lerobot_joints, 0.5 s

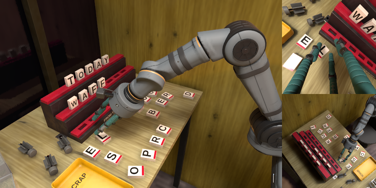R joints -19 -2 25 101 -21 18 127, 730 222 61, 62 15 -77, 79 -16 59, 49. Torso joints 576. Base. Camera 323 637 571, 41 -72 -55, -87 -50 0
{"j1.pos": -18.7, "j2.pos": -1.8, "j3.pos": 25.0, "j4.pos": 101.1, "j5.pos": -21.2, "j6.pos": 17.8, "j7.pos": 127.1, "grip.pos": 39, "t1.pos": 576.2, "forward.pos": 0.0, "left.pos": 0.0, "turn_left.pos": 0.0}

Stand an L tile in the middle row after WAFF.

{"j1.pos": -27.6, "j2.pos": 2.8, "j3.pos": 37.8, "j4.pos": 73.9, "j5.pos": -36.7, "j6.pos": 54.7, "j7.pos": 124.4, "grip.pos": 39, "t1.pos": 576.2, "forward.pos": -0.1, "left.pos": 0.1, "turn_left.pos": 0.0}
